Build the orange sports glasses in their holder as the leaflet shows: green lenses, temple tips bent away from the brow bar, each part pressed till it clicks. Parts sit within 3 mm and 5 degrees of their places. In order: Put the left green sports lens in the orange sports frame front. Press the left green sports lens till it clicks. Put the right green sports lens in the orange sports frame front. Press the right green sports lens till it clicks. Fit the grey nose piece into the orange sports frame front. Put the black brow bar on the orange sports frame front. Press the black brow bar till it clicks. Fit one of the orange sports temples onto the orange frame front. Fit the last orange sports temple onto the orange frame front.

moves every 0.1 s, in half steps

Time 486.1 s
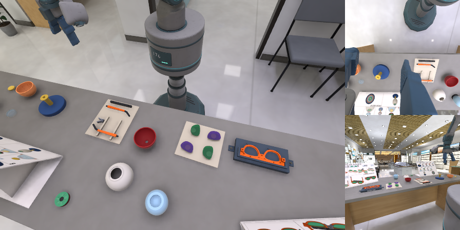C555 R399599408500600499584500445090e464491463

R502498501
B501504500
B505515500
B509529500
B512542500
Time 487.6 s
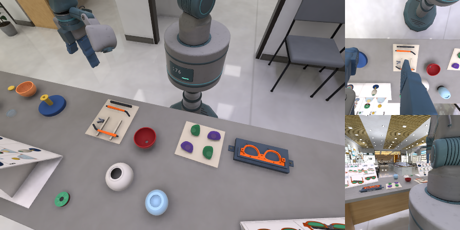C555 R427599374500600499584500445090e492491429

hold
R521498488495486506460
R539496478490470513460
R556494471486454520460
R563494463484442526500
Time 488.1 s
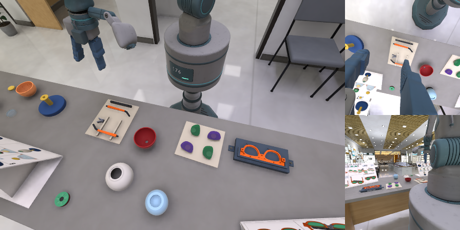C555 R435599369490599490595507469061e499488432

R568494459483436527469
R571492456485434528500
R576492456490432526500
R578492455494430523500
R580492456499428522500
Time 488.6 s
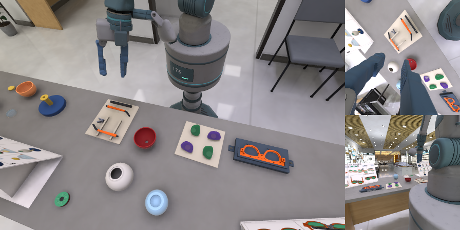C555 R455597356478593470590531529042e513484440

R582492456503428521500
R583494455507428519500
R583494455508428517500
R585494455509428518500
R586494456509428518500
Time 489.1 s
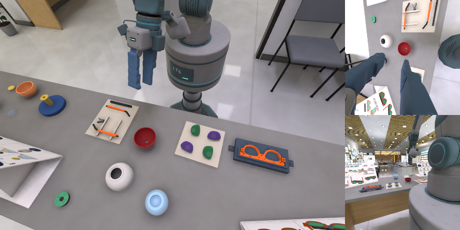C555 R478596344483591463544540580042e518483441

R586494456509428518500
R585494455509428518500
R585494455508428517500
R586494456507428519500
R586494456506428520500
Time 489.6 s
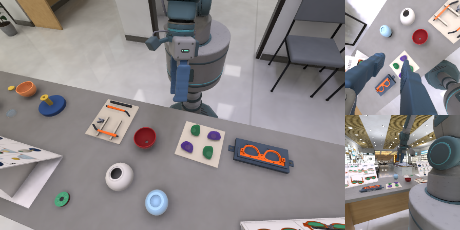C555 R501595332491592462476535590042e520484436

R586494456504428520500
R581494458501434518500
R573494461497442516500
R561496469497456512500
R544496476497470507500
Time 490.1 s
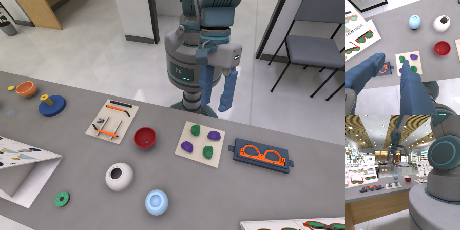C555 R521594321497591459428527565042e523485429

R523496489497484503500
hold
hold
hold
R501498503
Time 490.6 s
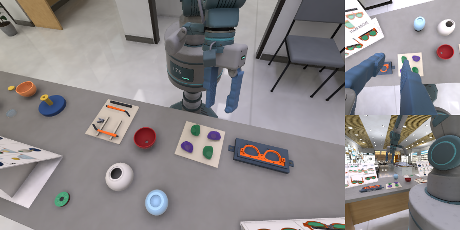C555 R523594320498591458425527561042e524485429

hold
R498500504
R498510504e499512497
R499522502e499526497
R501534503e499538497
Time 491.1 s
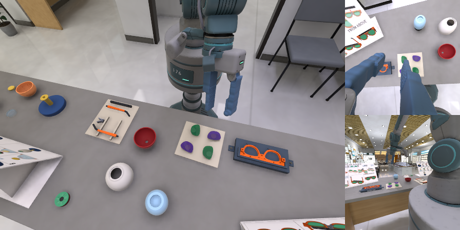C555 R523598320498591458426527561042e524488428

R500542504e500542496
R500550504e499544493
R498544504e500544496
R498542504e499544497
R498538504e499542497
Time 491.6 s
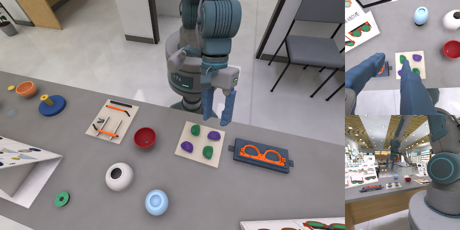C555 R523610320498591458426527561042e524500428

R501536503e499540497
R501536503e499540497
R499538502e499542497
R498538504e498542499
R498538504e501542498
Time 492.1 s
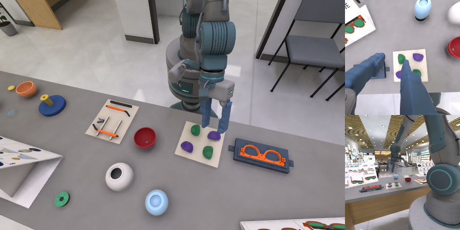C555 R523622320498591458426527561042e524511427

R500536504e500542500
R501538503e499542497
R499536502e499542497
R499534502e500540500
R498526504e500540504
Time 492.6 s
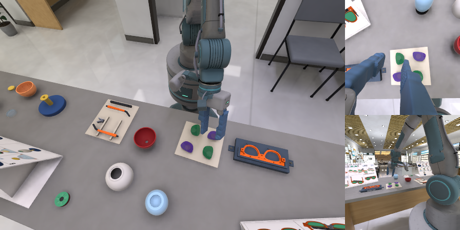C555 R523632320498591458426527561042e524522428

R500512504e500526504
hold
hold
R499500502
R499500502
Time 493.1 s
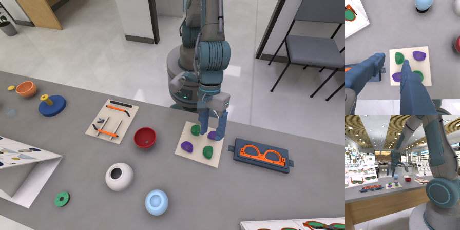C555 R523634320498591458426527561042e524525429

hold
R498502499505496503500
R498512490515488509500
R496526480528480515500
R496540471540472519500
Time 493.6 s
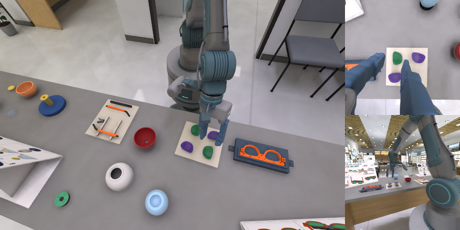C555 R522638317494596472417511555042e524527420

R493550468544468518500
R492554470543468518500
R493548477536472512500
R496540485527480508500
R497526492516488503500
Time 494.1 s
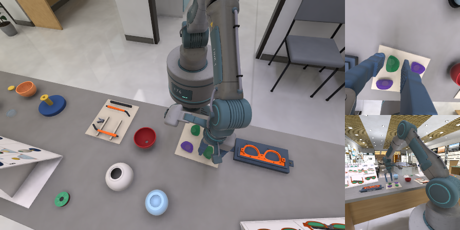C555 R521651310485599504406485532042e526542393

R499510497
hold
hold
hold
hold
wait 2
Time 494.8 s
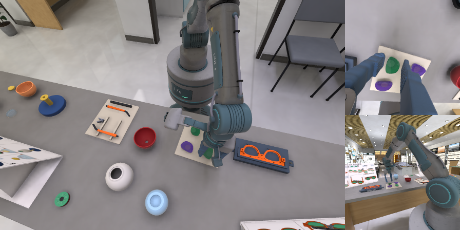C555 R521652310485599504406485531042e526544391

R500510504
R499522506500502500500
R500524504
R499516502
R501508503
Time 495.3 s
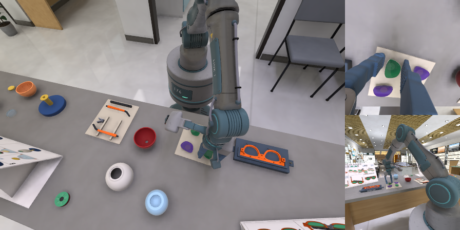C555 R521657310485599505406485532042e526545389

R500502504
hold
hold
R499498502500500500483
hold
hold
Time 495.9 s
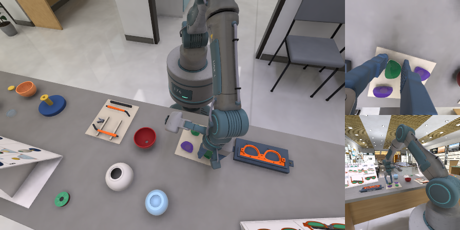C555 R521658310485599505406485532035e526546389

hold
hold
hold
R499486502
R501472503498500499500
R514462502490508498500
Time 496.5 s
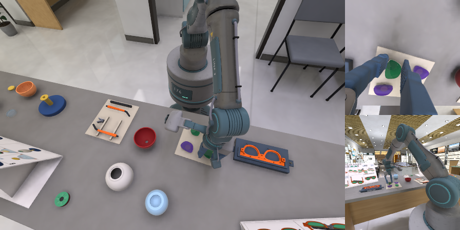C555 R521655310486599504406485532034e526545390

R530460501479518493500
R547462500467528487500
R556464497456536480500
R563470496453540474500
R571474495454544470500
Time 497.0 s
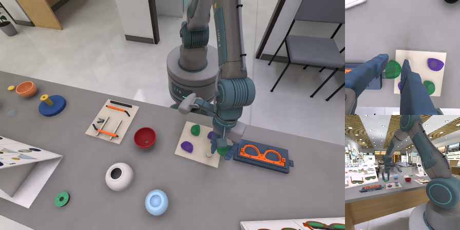C555 R534646309497597475419513557034e528534406

R579480497465550466500
R586484500477554465500
R590490502493558464500
R592496505506558463500
R589506508522556471500
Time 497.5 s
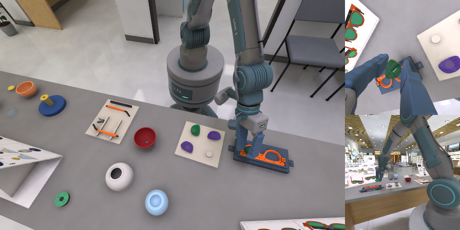C555 R557643309507590458467542585034e534531412

R581510511536552479500
R571514513548548487500
R562516513554544492500
R554520512554540498500
R550522512547534502500
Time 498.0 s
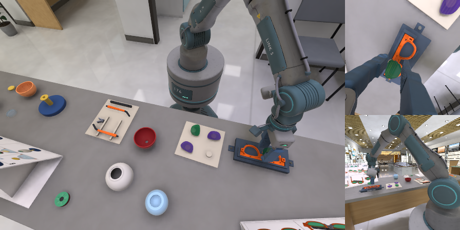C555 R576648311505600497513503599034e544543395

R541524512536524503500
R529524509522516504500
R515514507512508503500
hold
hold
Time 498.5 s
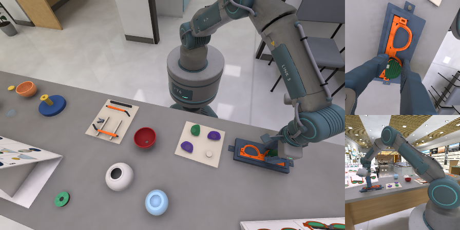C555 R583653313502599516527484595034e550554385

hold
R497502501491500500500
R497506501483502503500
R499506502486502502500
R499506502
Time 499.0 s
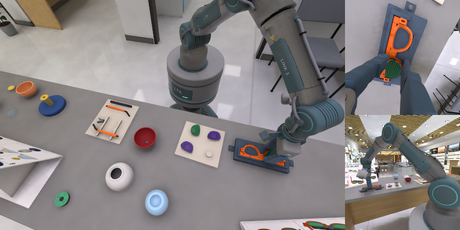C555 R583654313501600508528492596034e549551388

R497504501
R499502502500500500510
R500498504500500500507
hold
hold
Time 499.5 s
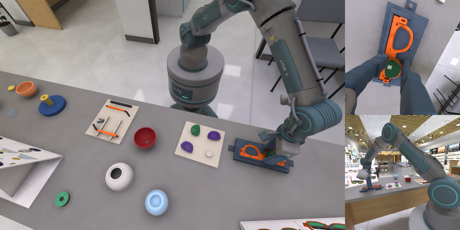C555 R583655313501600508528492596037e550551388

R497498497
hold
hold
hold
R499490502
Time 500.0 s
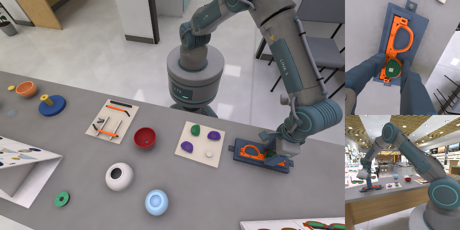C555 R583655313501600507527493596041e550551388

R501480498
R510482478496502500500
R518492462489504499500
R513504471
R504510491
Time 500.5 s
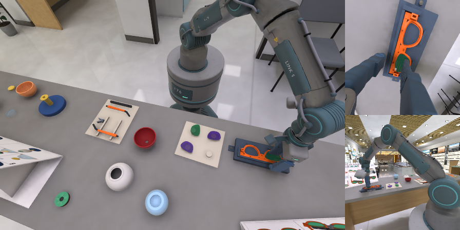C555 R585653306502600503529496596042e551553386

R500516500
R501516503
R501520503
R500526504
R501526503
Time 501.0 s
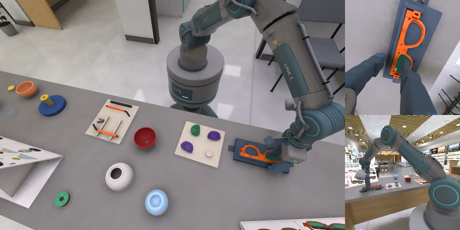C555 R585655306502600502529497596042e551554385

hold
hold
R501500503
R498476504498502499500
R484458510491508496500
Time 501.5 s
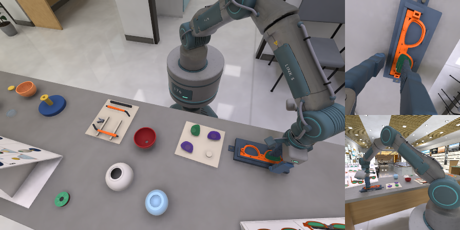C555 R585654306502600503530497595042e551554386

R468452522481516493500
R452458528468528487500
R440466529459538483500
R426470536456546480500
R416476543461552480500
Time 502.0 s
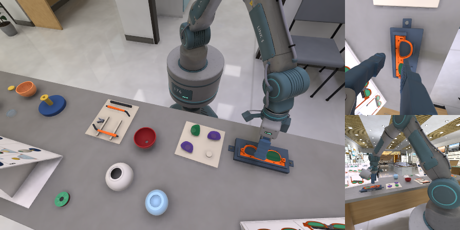C555 R571644312511595472557518580042e539534409

R406484551475558482500
R399492557493560481500
R395500559508562482500
R396508562522562481500
R405516562534558483500
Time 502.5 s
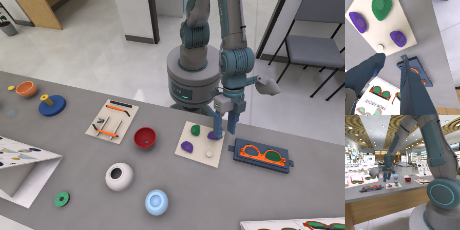C555 R544643327507593463593507535042e528526426

R416520558544552481500
R428524550547546480500
R437528546543540483500
R453530535532530488500
R466528526519520491500
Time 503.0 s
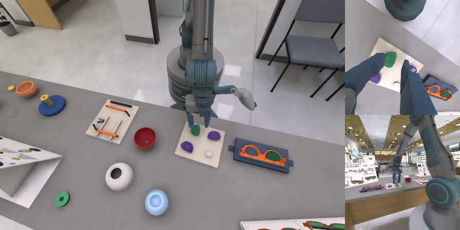C555 R525650339514599494599485493042e521528418

R482516516509510495500
hold
hold
hold
R498508499501498503500
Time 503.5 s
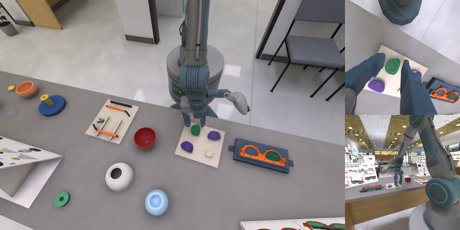C555 R523653341516599497598484488042e520529416

R498520499
R500522500
R499514502
R498508504
hold
